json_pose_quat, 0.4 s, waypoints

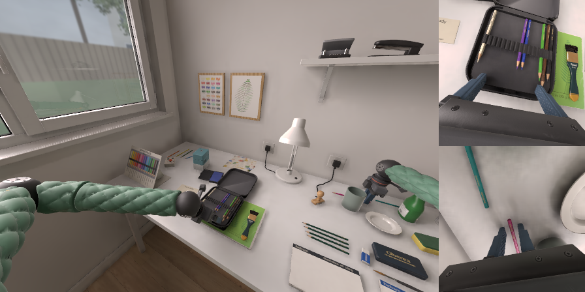R 887 -685 13, 3 10 -99, -95 31 0, 26. L 640 130 51, 52 -22 -83, -39 -92 0, 104. Base. Camera 151 10 640, 89 13 -43, 14 -99 0
{"right": {"position": [0.887, -0.685, 0.013], "rotation": [0.045, -0.587, 0.808, 0.032], "gripper": 0.026}, "left": {"position": [0.640, 0.130, 0.051], "rotation": [0.058, 0.937, -0.190, 0.288], "gripper": 0.104}, "base": [0.000, 0.000, 0.000]}

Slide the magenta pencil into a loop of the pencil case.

{"right": {"gripper": 0.000}, "left": {"position": [0.641, 0.130, 0.041], "rotation": [0.055, 0.939, -0.189, 0.283]}}
